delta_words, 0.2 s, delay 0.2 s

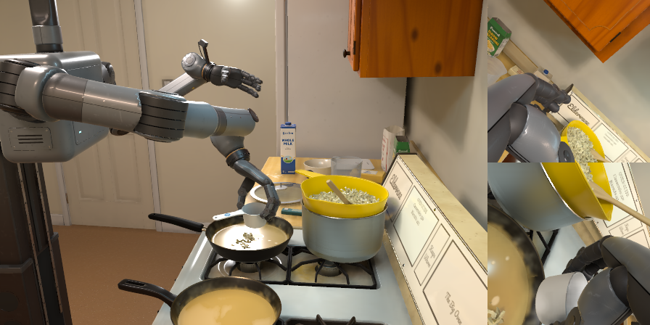R 17 435 1033, -16 91 -39, 95 3 -32, 55, tips 17 10 124, 27 81 125, 6 82 124, -15 75 121. L -11 134 1377, 33 24 -91, -91 -19 -38, 96, tips 17 13 122, 29 -106 123, 6 -107 125, -18 -107 121. Base. Camera 1507, -1 28 96, 100 3 0

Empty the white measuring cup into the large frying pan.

R right 13 down 4 near 81 tipnear 6 cw 5 tipleft 1 close 15t501517498i499490499m500494499r500498500 L near 1 B500500500
